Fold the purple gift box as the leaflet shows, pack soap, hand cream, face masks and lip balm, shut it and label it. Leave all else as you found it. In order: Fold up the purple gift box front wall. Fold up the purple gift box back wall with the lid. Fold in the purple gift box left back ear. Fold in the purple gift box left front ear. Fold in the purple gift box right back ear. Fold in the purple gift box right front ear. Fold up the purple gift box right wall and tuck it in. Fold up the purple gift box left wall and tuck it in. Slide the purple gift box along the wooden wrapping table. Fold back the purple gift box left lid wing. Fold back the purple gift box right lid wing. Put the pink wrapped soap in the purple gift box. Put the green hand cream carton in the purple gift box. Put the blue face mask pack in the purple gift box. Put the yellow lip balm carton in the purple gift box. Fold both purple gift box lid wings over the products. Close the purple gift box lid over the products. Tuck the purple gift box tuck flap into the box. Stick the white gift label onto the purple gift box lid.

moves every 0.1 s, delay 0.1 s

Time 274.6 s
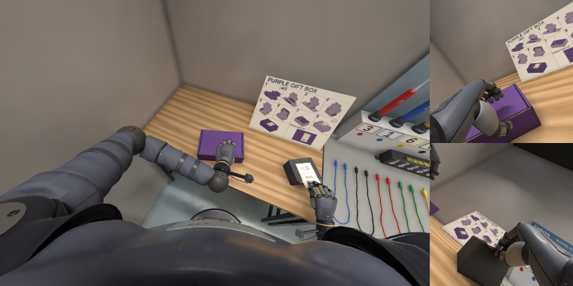C559 R609657295509540591495409540000t515542624i521555625m504553626r487549622l472550609e586608189 L523648330524588541492544410056t515488624i521418625m504417625r487417622l473415609e436593312 E505559

R500491494m500494497
R501487491t501511496
R501483490i500491497
R501480490t501508497i500492497m500496498
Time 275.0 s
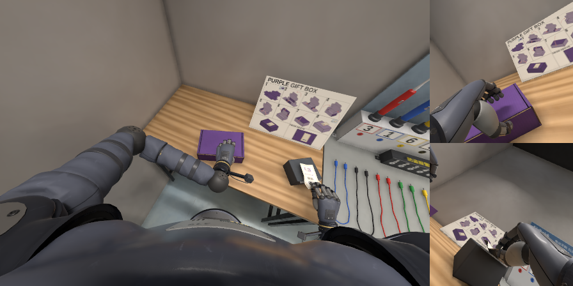C559 R609654293509540591495409540000t515545624i520555625m504551625r488547621l472550609e586605185 L523648330524588541492544410056t515488624i521418625m504417625r487417622l473415609e436593312 E505559

R502477490t501506498i500494498m500497499
R502473488
R502469486
R501468486
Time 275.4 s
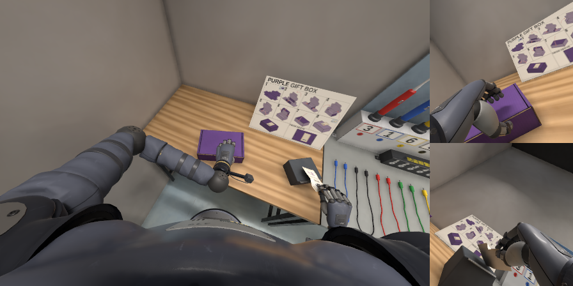C559 R610644288509540591495409541000t515544624i521554625m504551625r488547621l472550609e586598178 L523648330524588541492544410056t515488624i521418625m504417625r487417622l473415609e436593312 E505559

R501470487
R501481492
hold
hold
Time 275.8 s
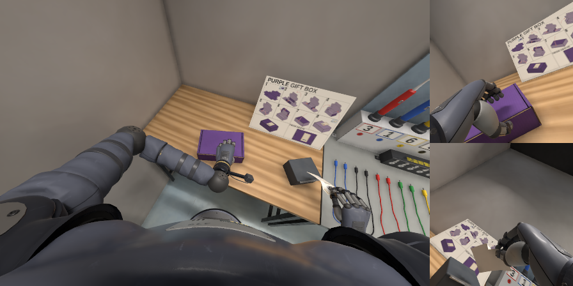C559 R611632283509540591495409541000t515544624i521554625m504551625r488547621l472550609e586589171 L523648330524588541492544410056t515488624i521418625m504417625r487417622l473415609e436593312 E505559

R500500500
hold
hold
R481498513498499497500 L484493502496502501500t500495500i500504500m500504500r500504500l500504500
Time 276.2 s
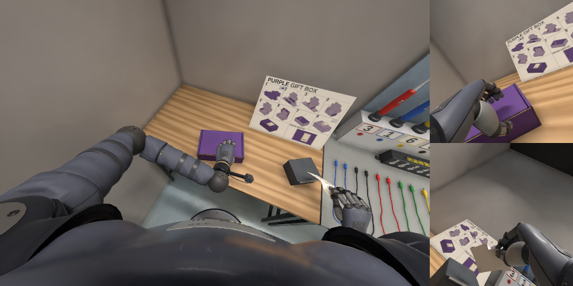C559 R611632282509540591495409540000t515544624i521554625m504551625r488547621l472550609e586589171 L523648330524588541492544410056t515488624i521418625m504417625r487417622l473415609e436593312 E505559

R463495528495499495500 L469487506492503503500i500502500m500501500r500506500l500506500e464477507
R455493533494499494500 L466486514490503503500t501491500i500504500m500502500r500506500l500505500e462470508
R455493532494499494500t502509496i499493497 L471488522490503503500t500494500i500506500m500507500r500506500l500505500e467468507
R457493532494498494500t502511496i499492497m501497498 L477489529491503504500t500491500i500511500m500512500r500505500l500504500
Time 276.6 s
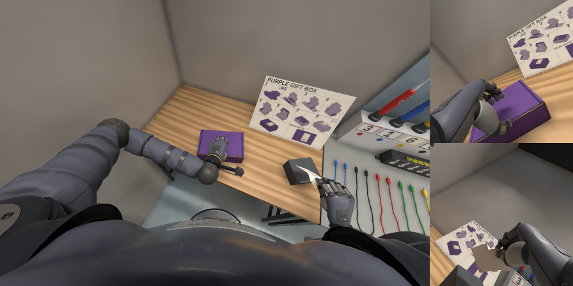C559 R598630292510544589489412545000t515544624i521554625m504551625r488547621l472550609e582592172 L513644333522592531488535407048t515483624i521421625m504419625r487422622l473421609e424584315 E505559

R458494532494498495500m501496498 L481490533491503504500i500512500m500512500r500509500l500508500
R457494532494499495500 L481491535491503504500t500497500i500505500m500505500r500506500l500506500
R459494530495499495500 L481492533491503503500t500497500r500507500l500507500e485470503
R474496519497498496500e488515512 L487494520t500499500i500503500m500503500l500503500
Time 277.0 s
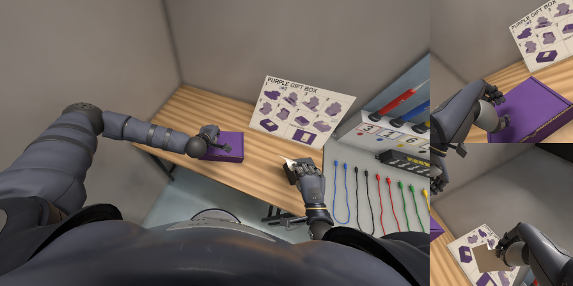C559 R579628306513551585481417553000t515544624i520554625m504551625r488547621l472550609e574601177 L503640346518597517481520404028t515475624i521433625m504432625r487431622l472429609e413571316 E505559

R491499506e491506504 Lt500497500i500504500m500505500r500503500l500504500
Rt502509497i500493497m500497498e491502500 L501500500500500501500t500497500
R502500499500500501500t501506498i500494498e490502500 Lt500496500
R500500500m500498499e489502501 Lt500498500i500502500
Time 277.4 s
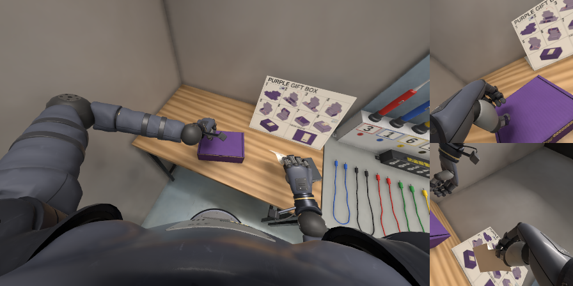C559 R573627311514553584478419555000t515544624i521554625m504551625r488547621l472550609e570606180 L500639351517598512480515403022t515473624i521436625m504436625r487435622l472433609e411566317 E505559

Re488503501 Lt500494499i500504499m500502499
Re486503501 L499500500t500499500i500501500m500501500
Re485503502 Li500499500m499500500
R498499502e486503503 L499499502499500500500t500499501i500502501m500503501r500505500l500505500
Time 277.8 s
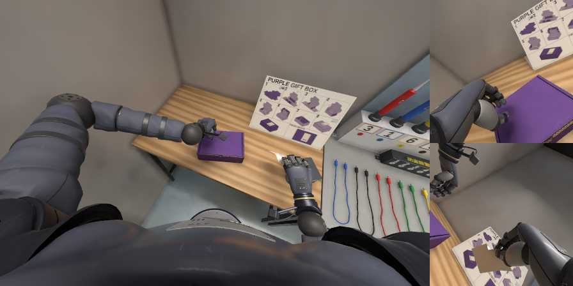C559 R572627311513553583478419555000t515543624i521553625m504551625r488547621l472550609e564607180 L500639351516598512480515403015t515468624i521439625m504437625r487435622l472434609e411566317 E505559

R482498514497499498500e501508510 L492497515496501501500t500497500i500504500m500505500r500506500
R465496527495499495500e520514519 L484493530493502503500t500496500i500505500m500505500r500506500l500506500
R457494532494499494500e534519529 L480492537491503504500t500495500i500506500m500506500r500506500l500506500
R456496532494499494500t502509497i499493497m500497498e537521539 L481492535491503503500m500505500r500506500l500506500
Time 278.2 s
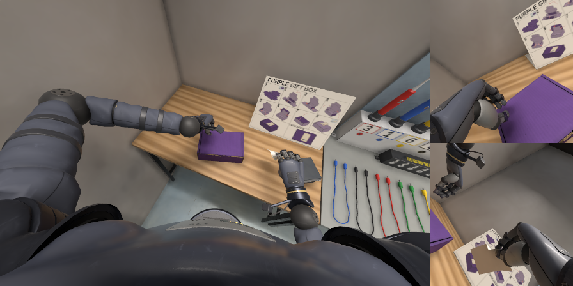C559 R565626317515556582475422558000t515543624i521553625m504551625r488547621l472550609e564611185 L496637357514599506478509403010t515466624i521441625m504442625r487441622l472439609e410561318 E505559

R457498530494499494500t502510496i499492496m500496498e529522546 L489494521494502502500t500496500i500506500m500506500r500506500l500506500
R456501529494498494500t502511496e513522550 Lt500496500i500505500m500505500
R455504528494498495500e497521550 L500499499500500500500t500496500r500503499
R454506528494498495500e492519552 L499500499t499496500
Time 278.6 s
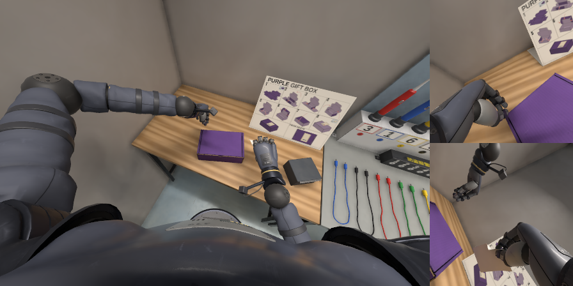C559 R545625330519561577467431564000t515544624i520553625m504550625r488547621l472550609e575620204 L491635366511599497475500403000t516462624i521447626m504448626r487448622l472446610e409554318 E505559

R453506529494498495500e497515558 Lt500497499i500503499m500501499
R454506529494498495500e499510564 Lt500494498i500505498m500501499
R456506529494498495500e496504565 Lt500495498i500504498
R459506527494499495500e488501557
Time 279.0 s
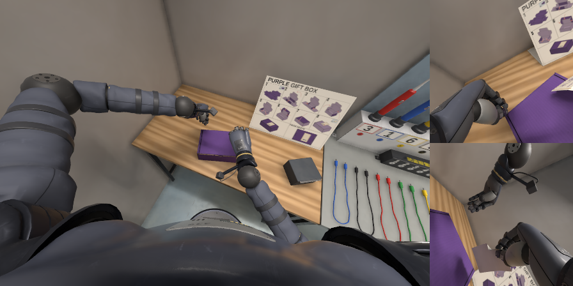C559 R525628343523566571460439569000t515544624i520553625m504550625r488547621l472550609e572627230 L491635366511599497475500403000t515459624i521449626m504450625r487449621l472447609e410554318 E505559

R474503516497499497500e489499533
R491500504499499499500 Li499503499
Rt502508497i500493497
Rt502506498i500494498m501498499
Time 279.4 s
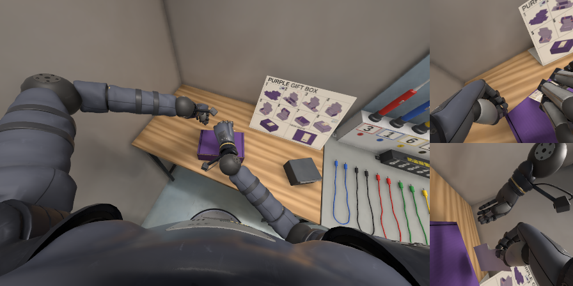C559 R513630350526569568456446572000t515544624i520553625m504550625r488547621l472550609e569627245 L491635366511599497475500403000t515459624i521449625m504450625r487449621l472447609e410554318 E505559

hold
Rt501506498
hold
hold
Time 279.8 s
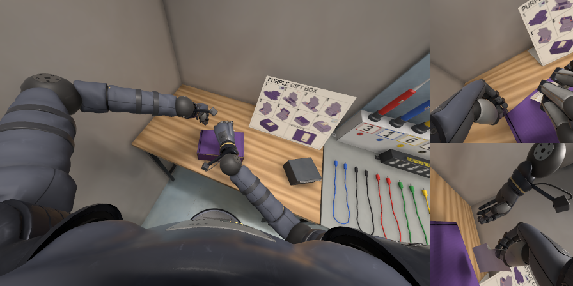C559 R513630350525569568456445572000t515543624i521553625m504551625r488547621l472550609e568627245 L491635366511599497475500403000t515458624i521448626m504450625r487449621l472447609e409554318 E505559

L500499499
hold
L500499500
hold
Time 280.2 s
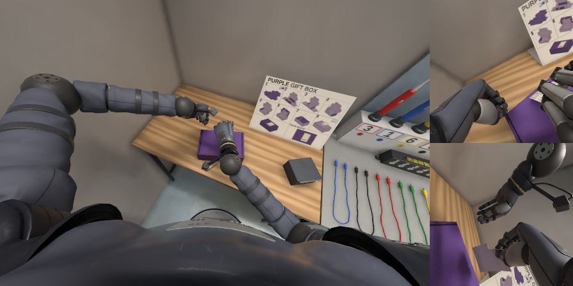C559 R513630350525569568456445571000t515543624i521553625m504551625r488547621l472550609e568627245 L491635366511599497475500403000t515458624i521448626m504450625r487449621l472447609e409554318 E505559

hold
R500500500
R500504500500499500500 L510504501
R499509499501498499500 L528511503
R499514498501498498500 L537515502
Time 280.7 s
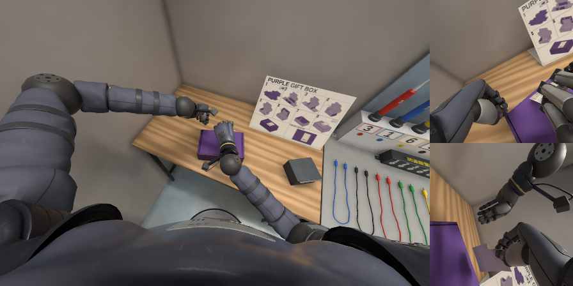C559 R513630350525569568456445571000t515543624i521553625m504551625r488547621l472550609e569627245 L492635366511599497475500403000t515458624i521448626m504450625r487449621l472447609e411554319 E505559

R500516496 L533515499500501500500e529512509
R500516493 L526514495e523510506
R499514490 L523514493e521512504
R498513489 L522514492e521513503
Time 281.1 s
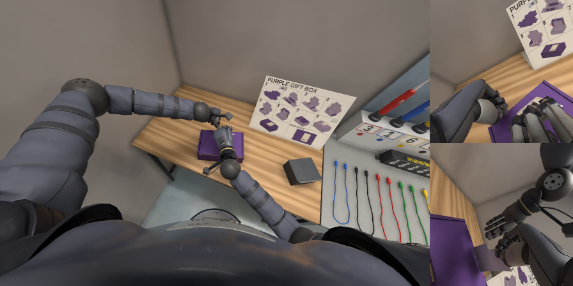C559 R513637348525568569454445570000t515543624i521553625m504551625r488547621l472550609e569627242 L506642366511599496474500403000t515458624i521448626m504450625r487449621l472447609e423560323 E505559

R499514489 L523514492
R500515490 L518511494
R500516490 L509505498
R499515491
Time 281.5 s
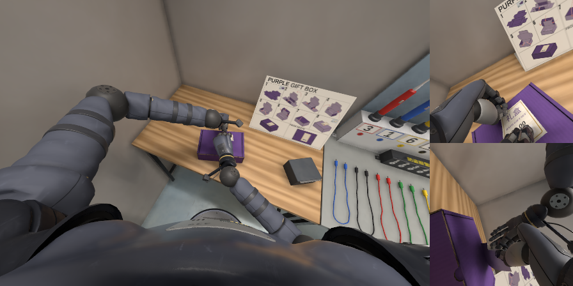C559 R512643344525568569454445570000t515543624i521553625m504551625r488547621l472550609e569628237 L516648363511599497474500403000t515458624i521448626m504450625r487449621l472447609e432566324 E505559

R498515492
R498512494
R500506497
hold
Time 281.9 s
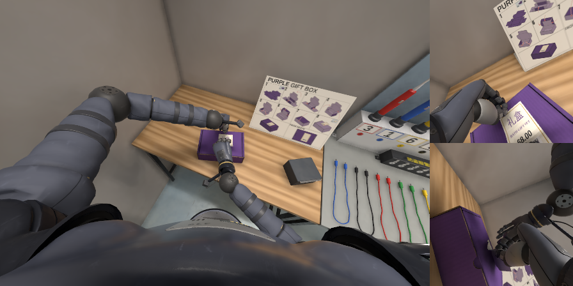C559 R512649340525568569454446570000t515543624i521553625m504551625r488547621l472550609e569628233 L516648363512599497474500403000t515458624i521448626m504450625r487449621l472447609e433566324 E505559

hold
hold
L503509494
L506517489
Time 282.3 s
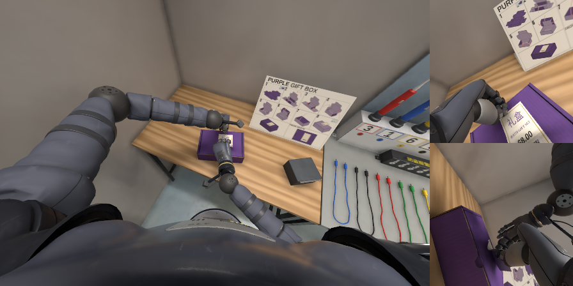C559 R512650340525568569454445570000t515543624i521554625m504551625r488547621l472550609e569628233 L516648363512599497474500403000t515458624i521448626m504450625r487449621l472447609e433566324 E505559

L505518490
L501514496
L500508499
Rt501505498i500495498
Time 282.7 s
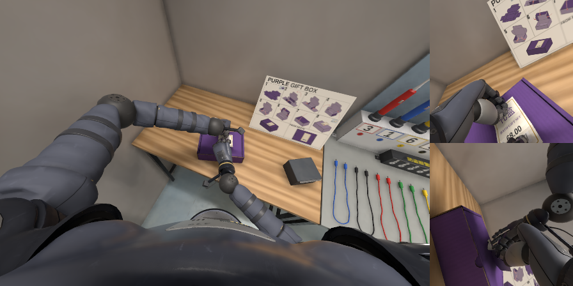C559 R512650340525568569454446570000t515543624i521554625m504551625r488547621l472550609e569628233 L518655360512599497474500403000t515459624i521448626m504451624r487449621l472447609e434571323 E505559

Rt500502500i500498500m500499500
Rt500499500i500501500m500501500r500501500l500501500
Rt500498500i500502500m500502500r500503500l500502500
Rt500497500i500504500m500504500r500504500l500504500
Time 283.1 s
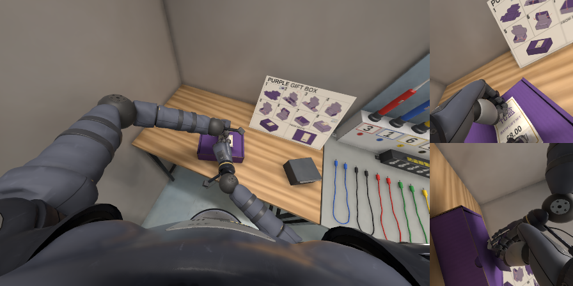C559 R512650340525568569454445570000t515542624i521555625m504551625r488548621l472550609e569628233 L518655360511599497474500403000t515459624i521448626m504451624r487449621l472447609e434571323 E505559

Rt500495500i500504500m500505500r500505500l500505500
Rt500489500i500508500m500509500r500511500l499509500
Rt499488500i500505500r500511501l501508500
Rt498488500r500509501l500508500
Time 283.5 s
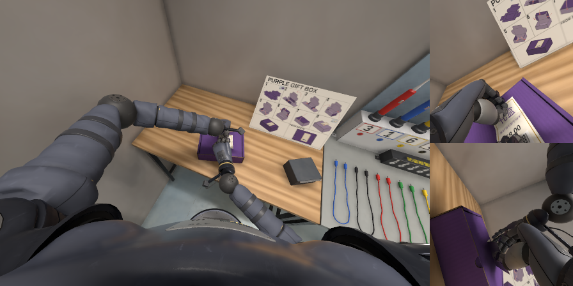C559 R512650340525568569454445570009t517536624i521561625m504559625r488557621l472558609e569628233 L518655360512599497474500403000t515459624i521449626m504452624r487449621l472447609e435571323 E505559

Rt497491500 Lt501496499
R500500498
R499501490
R498502481t499500500 Lt501492497i500505498m500500501
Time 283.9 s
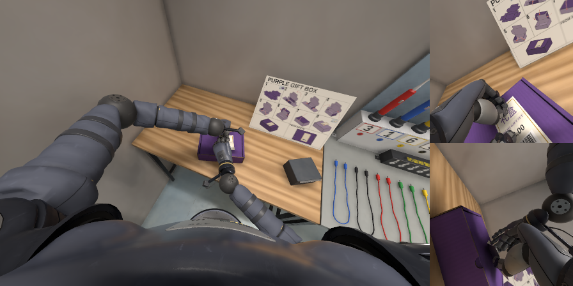C559 R512650340525568569454445570020t515527624i521562625m504562625r488563622l472564609e569628233 L518655360512599497474500403000t515459624i521449626m504452624r487449621l472447609e434571323 E505559

R498502476 Lt501489496i500507497m500501500
R500502476500500502500t499500501i500502500m500503500r500502500l501503501 Lt501489496
R510499484499502512500t500500501
R521497492498504523500t500498500i500504500m500504500r500504500l500504500e521494485 Li499507498
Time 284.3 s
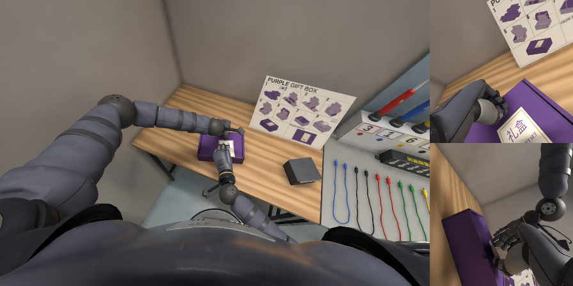C559 R512651330522569569456444570022t514527624i521563625m504563625r488564622l472566609e571627225 L518655360512599497474500403000t515458624i522449625m504452624r487449621l472447609e435571323 E505559

R529496497498505529500t501498500
R533495499499505532500t501496500i500504500m500504500r500504500l500504500 Lm500501500
R534495498498506533500 L499502499
R534495498498506533500t501495500i500504500m500505500r500504500l500504500
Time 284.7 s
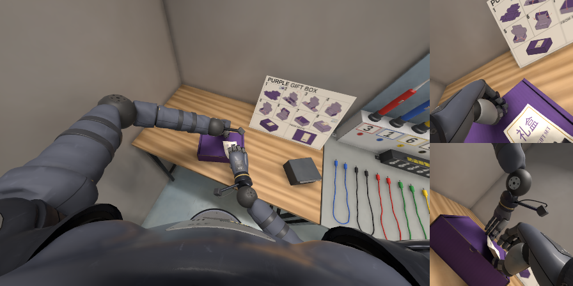C559 R524649328494575566490433574029t515524624i521568625m504568625r488568622l472570609e580624218 L518655360511599497474500403000t515458624i522449626m504452624r487449621l472447609e434571323 E505559

R532496500498506533500l500503500 Lt500498500i499503499m500499501
R531497504499505531500t500495500i500504500m500504500r500504500l500504500e505493486 Lt500498499i499502499
R528498515501502526500t500495499i500504500m500503500r500504500l500504500e500499497
R524499528502499521500t500494499i500505500m500504500r500505500l500505500e487507508 Li500502499
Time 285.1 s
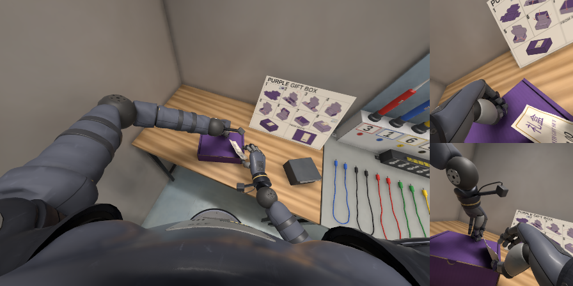C559 R537647330465566566526439575038t515519624i521572625m504572625r488573622l472575609e585620210 L518655360512599497474500403000t515459624i521449626m504452624r487449621l472447609e434572323 E505559

R520500541504496516500t500493499i500506500m500505500r500506500l500506500
R515502547505494511500t500494500l500504500e446520530
R507507539504494507500e456514535
R501510529504496504500t500499501m500501500
